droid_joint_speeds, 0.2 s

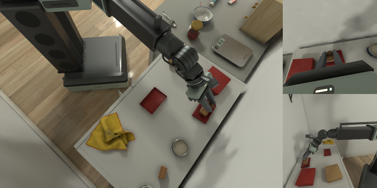R joints 52 216 11 -48 -16, 637 -693 73, 53 -44 -73, -65 -76 -1, 25. Torso joints 559. Camera 335 -849 706, 4 34 -94, 100 -9 1

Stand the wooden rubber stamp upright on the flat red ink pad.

[0.00, 0.000, 0.00, 0.00, 0.00, 0.41, 0.000]
